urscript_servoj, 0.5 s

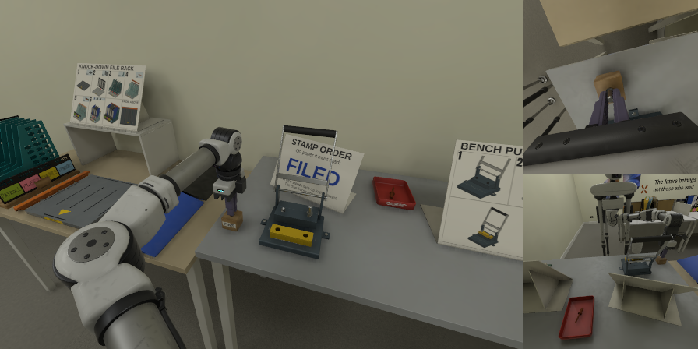R joints -79 99 85 78 82 97 80, 701 373 63, 0 0 -100, 99 16 0, 11. Torso joints 549. Camera 250 41 515, 77 39 -51, 45 -89 0
servoj([-1.3729, 1.7345, 1.4886, 1.3666, 1.4262, 1.6862, 1.4041])
rq_move(230)
set_torso([0.549])

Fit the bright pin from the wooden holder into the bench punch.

servoj([-1.3621, 1.7773, 1.4587, 1.3326, 1.3941, 1.7292, 1.4169])
rq_move(254)
